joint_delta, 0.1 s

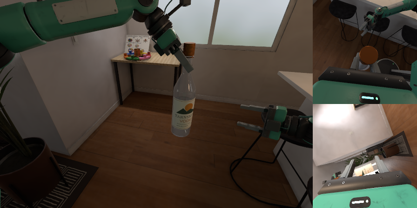R joints 94 57 -102 97 1 29 5, 672 -161 1010, 34 93 -14, -21 -7 -97, 62. L joints 130 37 -104 92 139 -63 153, 590 61 1211, 14 -63 -76, -98 -21 0, 28. Torso joints 531. Base. Head 17 32. Camera 142 26 1344, 81 25 -53, 29 -96 0

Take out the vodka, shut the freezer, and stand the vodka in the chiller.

R500501500502500499500500 L502501501501501500500472 B554502500
